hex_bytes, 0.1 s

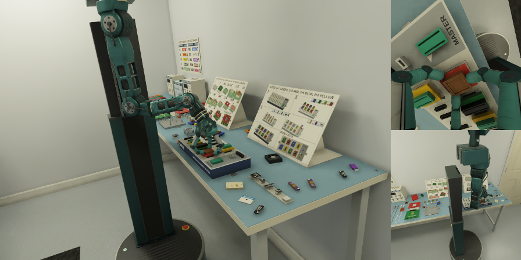R 9 455 1013, 1 100 0, -78 1 62, 47, tips 0 -34 137, 25 15 133, -28 16 133. Base. Camera 509, -4 32 95, 99 11 0

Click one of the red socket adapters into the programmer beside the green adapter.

800800800800800800C7D800800800800800800800800800800800800
